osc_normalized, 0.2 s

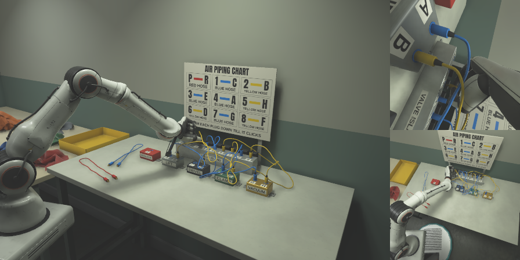R 783 -445 107, 58 -72 -38, 78 63 1, 0, tips 26 52 155, 26 79 157, 10 65 89, -14 62 79, -31 59 72. Base. Camera -599 -744 596, 93 22 -30, 24 -97 1

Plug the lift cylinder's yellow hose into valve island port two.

[0.000, -0.001, -0.039, 0.000, 0.000, 0.000, 0.99, 0.000, 0.000, 0.000, 0.000, 0.000, 0.000, 0.000, 0.000, 0.000, 0.000, 0.000, 0.000, 0.000, 0.000, 0.000, 0.000, 0.000, 0.000]
